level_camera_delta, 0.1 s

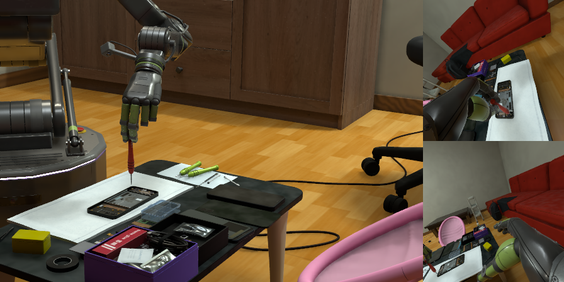R -562 277 1195, 85 50 16, 31 -22 -92, 96, tips 15 -12 123, 21 106 124, 4 106 125, -13 107 122, -28 104 102. L -163 397 1371, -8 99 -9, 9 10 99, 0, tips 13 -41 124, 25 -56 126, 6 -54 125, -11 -43 56, -22 -42 51. Camera 796, 1 28 96, 100 -2 0

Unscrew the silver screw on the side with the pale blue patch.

R500500500 L505498497499543501500t502491497i498508497m500504498r500500500l500500500
